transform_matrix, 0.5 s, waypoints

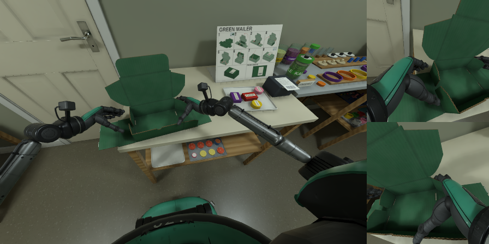R 513 -62 55, -2 83 -56, 98 -9 -17, 96, tips 16 -37 106, 21 129 107, 4 130 108, -12 131 104, -31 125 83. L 497 171 65, 6 -74 -67, -99 -11 4, 95, tips 15 9 124, 21 -100 126, 4 -102 125, -12 -103 122, -28 -101 104. Base. Head -11 45. Camera 136 -16 477, 59 -14 -79, -19 -98 3
right matrix: 0.190 0.982 -0.018 0.513 0.555 -0.092 0.827 -0.062 0.810 -0.167 -0.562 0.055; gripper: 0.096; thumb: 0.016 -0.037 0.106; index: 0.021 0.129 0.107; middle: 0.004 0.130 0.108; ring: -0.012 0.131 0.104; little: -0.031 0.125 0.083
left matrix: 0.104 -0.993 0.057 0.497 -0.667 -0.112 -0.736 0.171 0.738 0.038 -0.674 0.065; gripper: 0.095; thumb: 0.015 0.009 0.124; index: 0.021 -0.100 0.126; middle: 0.004 -0.102 0.125; ring: -0.012 -0.103 0.122; little: -0.028 -0.101 0.104
base: 0.000 0.000 0.000
head: -0.193 0.783

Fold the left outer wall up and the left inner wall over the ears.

right matrix: 0.173 0.985 -0.011 0.514 0.559 -0.089 0.825 -0.061 0.811 -0.149 -0.565 0.049; thumb: 0.004 -0.029 0.110; index: 0.021 0.127 0.109; middle: 0.004 0.130 0.109; ring: -0.012 0.131 0.105
left matrix: -0.036 -0.995 0.089 0.486 -0.774 -0.029 -0.633 0.194 0.633 -0.092 -0.769 0.070; gripper: 0.083; thumb: 0.015 0.002 0.125; index: 0.021 -0.094 0.125; middle: 0.004 -0.095 0.125; ring: -0.012 -0.099 0.122; little: -0.028 -0.098 0.106
